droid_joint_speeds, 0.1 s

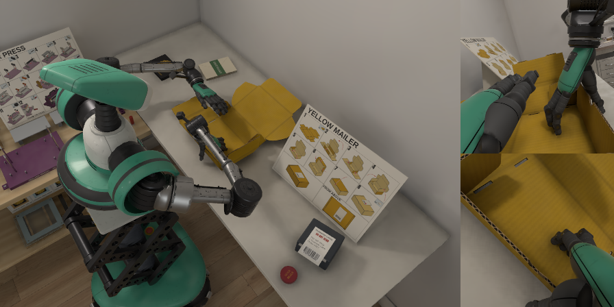R joints 74 32 -85 122 53 -90 78, 355 -3 825, -35 -5 -93, 92 16 -36, 82, tips 12 38 126, 21 135 103, 4 134 101, -12 134 102, -31 125 83. L joints 60 55 -63 86 140 -69 -64, 455 132 881, -33 -52 -79, -24 86 -46, 29, tips 55 -104 75, 27 -143 97, 4 -153 102, -18 -145 98, -40 -122 85. Torso joints 223. Base. Camera -102 -839 2061, 35 50 -79, 81 -58 -1

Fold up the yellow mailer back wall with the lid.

[0.00, 0.00, 0.00, 0.00, 0.00, 0.00, 0.00, 0.31, 0.000, 0.000, 0.000, 0.000, 0.000, 0.000, 0.000, 0.000, 0.000, 0.000, 0.000, 0.000, 0.000, 0.000, 0.000, 0.00, 0.00, 0.00, 0.00, 0.00, 0.00, 0.00, 0.69, 0.000, 0.000, 0.000, 0.000, 0.000, 0.000, 0.000, 0.000, 0.000, 0.000, 0.000, 0.000, 0.000, 0.000, 0.000, 0.000, 0.000, 0.000, 0.00]
